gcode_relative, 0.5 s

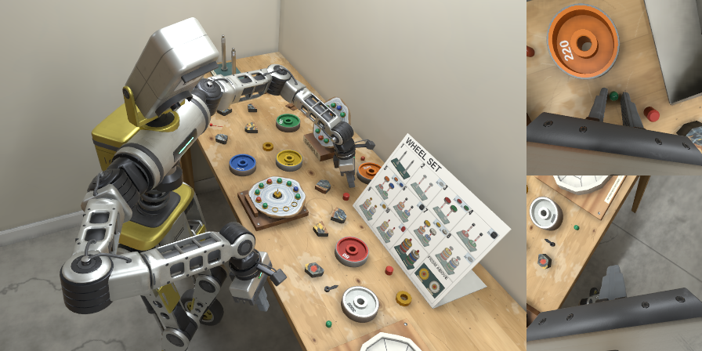R 435 -250 173, 30 1 -95, 1 -100 0, 0. L 499 422 18, 29 7 -96, 24 -97 0, 25. Base. Camera 638 -797 1088, -27 70 -66, 93 38 2

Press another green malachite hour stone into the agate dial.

T1 G91 G1 X3.3 Y3.5 Z-2.5 A0.1 B-0.2 C0.3 S0.0
T2 G91 G1 X-0.2 Y-0.3 Z5.1 A0.0 B0.0 C0.0 S0.0
